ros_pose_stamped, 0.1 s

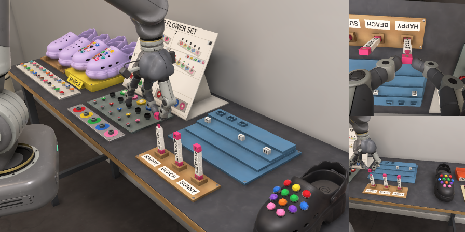R 447 130 145, 0 0 -100, -39 92 0, 14, tips 0 -20 176, 30 112 167, 0 17 178, -30 112 167. Base. Camera 277 -920 666, 18 87 -45, 97 -23 -7
pose: {position: {x: 0.4469, y: 0.1298, z: 0.1452}, orientation: {x: -0.197, y: 0.980, z: 0.001, w: 0.002}}
gripper: {position: 0.0143}
thumb: {thumb_x: 0.0000, thumb_y: -0.0202, thumb_z: 0.1761}
index: {index_x: 0.0303, index_y: 0.1117, index_z: 0.1668}
middle: {middle_x: 0.0000, middle_y: 0.0174, middle_z: 0.1784}
ring: {ring_x: -0.0303, ring_y: 0.1115, ring_z: 0.1670}
base: {forward: 0.0000, left: 0.0000, turn_left: 0.000}

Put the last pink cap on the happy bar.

pose: {position: {x: 0.4471, y: 0.1308, z: 0.1411}, orientation: {x: -0.197, y: 0.981, z: 0.001, w: 0.001}}
gripper: {position: 0.0000}
thumb: {thumb_x: 0.0000, thumb_y: -0.0168, thumb_z: 0.1752}
index: {index_x: 0.0303, index_y: 0.1113, index_z: 0.1671}
middle: {middle_x: 0.0000, middle_y: 0.0118, middle_z: 0.1766}
ring: {ring_x: -0.0303, ring_y: 0.1112, ring_z: 0.1672}
base: {forward: -0.0001, left: 0.0000, turn_left: 0.000}
